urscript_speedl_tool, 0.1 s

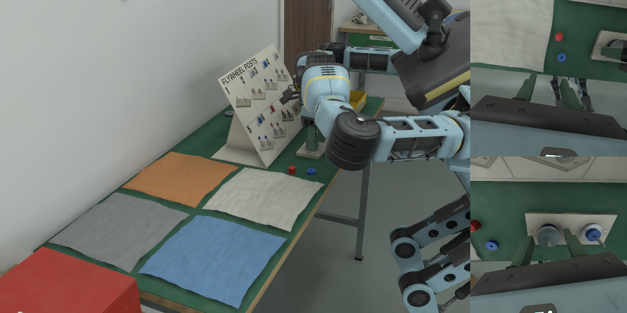R 217 680 1412, 8 100 0, 21 -1 98, 58. L 200 597 1230, -1 100 1, 55 0 83, 47. Base. Camera 721, -2 46 89, 100 4 0

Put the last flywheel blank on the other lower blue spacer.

speedl(in_tool([-0.007, 0.001, -0.069, 0.00, 0.00, 0.00]), a=5) # right
rq_move(120) # right
speedl(in_tool([0.000, 0.000, 0.000, 0.00, 0.00, 0.00]), a=5) # left
rq_move(146) # left
set_base([0.000, 0.000, 0.00])
